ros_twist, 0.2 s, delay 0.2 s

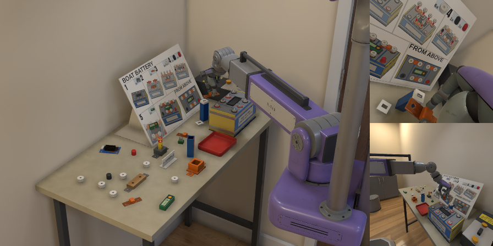R 596 -436 163, -7 -8 -99, 77 -64 -1, 0, tips 15 32 122, 16 62 122, 7 32 70, -8 29 65, -17 31 57. Base. Camera -220 1504 1245, 37 -78 -50, -90 -44 0

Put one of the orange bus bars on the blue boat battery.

twist: {linear: {x: -0.175, y: -0.097, z: -0.032}, angular: {x: -0.01, y: 0.00, z: 0.87}}
gripper: {position: 0.000}
thumb: {thumb_x: 0.000, thumb_y: 0.000, thumb_z: 0.000}
index: {index_x: 0.000, index_y: 0.000, index_z: 0.000}
middle: {middle_x: 0.000, middle_y: 0.000, middle_z: 0.000}
ring: {ring_x: 0.000, ring_y: 0.000, ring_z: 0.000}
little: {little_x: 0.000, little_y: 0.000, little_z: 0.000}
cmd_vel: {linear: {x: 0.000, y: 0.000}, angular: {z: 0.00}}
